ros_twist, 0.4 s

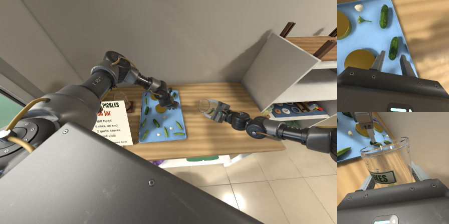R 635 1 161, 48 77 -42, 71 -5 71, 83. L 631 241 59, 56 0 -83, 1 -100 0, 42. Base. Head 26 53. Camera 117 32 720, 54 26 -80, 43 -90 0

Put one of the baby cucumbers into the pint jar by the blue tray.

right_twist: {linear: {x: 0.000, y: 0.000, z: 0.000}, angular: {x: 0.00, y: 0.00, z: 0.00}}
right_gripper: {position: 0.070}
left_twist: {linear: {x: 0.003, y: -0.005, z: -0.004}, angular: {x: 0.00, y: -0.10, z: -0.01}}
left_gripper: {position: 0.042}
cmd_vel: {linear: {x: 0.000, y: 0.000}, angular: {z: 0.000}}
head: {pan: 0.00, tilt: 0.00}
